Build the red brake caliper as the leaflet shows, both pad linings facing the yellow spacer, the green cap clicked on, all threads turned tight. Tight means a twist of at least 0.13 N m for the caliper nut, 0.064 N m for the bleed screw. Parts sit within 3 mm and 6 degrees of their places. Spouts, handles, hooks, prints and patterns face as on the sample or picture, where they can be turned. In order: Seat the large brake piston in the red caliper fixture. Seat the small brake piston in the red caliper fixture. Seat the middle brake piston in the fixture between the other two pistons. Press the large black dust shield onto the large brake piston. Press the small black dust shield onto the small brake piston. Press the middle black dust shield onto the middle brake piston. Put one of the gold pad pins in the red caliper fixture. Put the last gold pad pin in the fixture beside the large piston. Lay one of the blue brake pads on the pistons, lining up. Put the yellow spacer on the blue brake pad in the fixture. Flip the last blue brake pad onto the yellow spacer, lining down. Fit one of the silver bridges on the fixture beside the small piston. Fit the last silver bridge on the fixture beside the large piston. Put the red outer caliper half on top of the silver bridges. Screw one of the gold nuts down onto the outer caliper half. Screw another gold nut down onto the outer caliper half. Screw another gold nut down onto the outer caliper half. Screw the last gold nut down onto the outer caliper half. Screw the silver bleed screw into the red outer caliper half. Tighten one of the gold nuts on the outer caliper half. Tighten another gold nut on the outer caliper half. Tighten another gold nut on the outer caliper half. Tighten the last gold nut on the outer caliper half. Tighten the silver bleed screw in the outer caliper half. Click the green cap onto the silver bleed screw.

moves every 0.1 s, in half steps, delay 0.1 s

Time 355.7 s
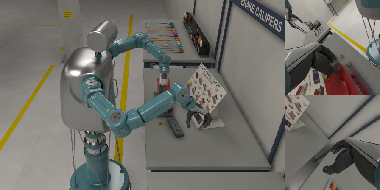C532 R566684493500600500599500516059t515510625i524584625m506584625e480664469 L540722625499600501499499600028t525478625i524435625m506435625e499660703

L534500538t491493499e492500510
L487500539t496496499
L446498528t499499500
L434500504
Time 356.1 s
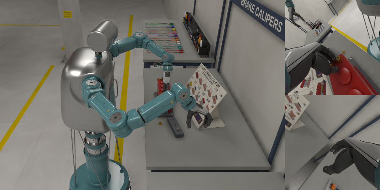C532 R567684493500600500599500516059t515510625i524584625m506584625e480664469 L540721631501600500499500600024t514470624i524428626m507435625e496660707

L437504479t501502501i500507499
L469504465t501501500i500505499
L515500459i500501500m500503499
L552502472e536500463
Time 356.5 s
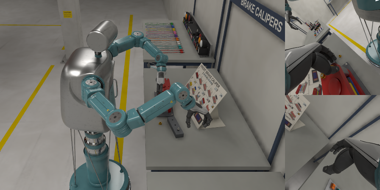C532 R567684493500600500599500516059t515510625i524584625m506584625e480664469 L534722625500600500499500600022t515472624i524435625m507434625e497660706

L566502496e529504468
L559498523e508506490
L536500538t491493499e492506510
L485502539t496496499
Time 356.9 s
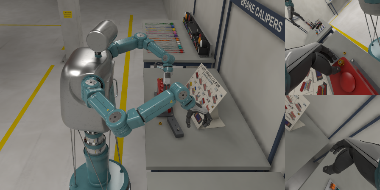C532 R567684493500600500599500516059t515510625i524584625m506584625e480664469 L544722628500600500499500600023t516473624i524435626m506435625e499661703

L446498528t499498500
L434500504
L437504481t500502501i500507499
L469504465t500501500i500505499
